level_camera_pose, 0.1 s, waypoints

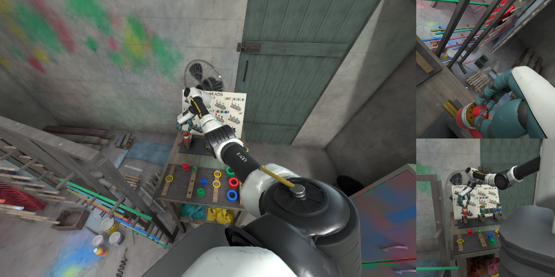R -130 565 611, 0 100 0, -99 0 -15, 13, tips 15 32 124, 24 59 126, 6 61 125, -10 40 58, -21 40 53. Base. Head -40 45. Camera 1538, 0 72 70, 100 0 0
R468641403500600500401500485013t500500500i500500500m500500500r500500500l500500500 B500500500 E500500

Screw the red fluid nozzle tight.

R468641403500600500401500486000t505533485i496480492m499483492r500501498l500501499 B500501500 E503500
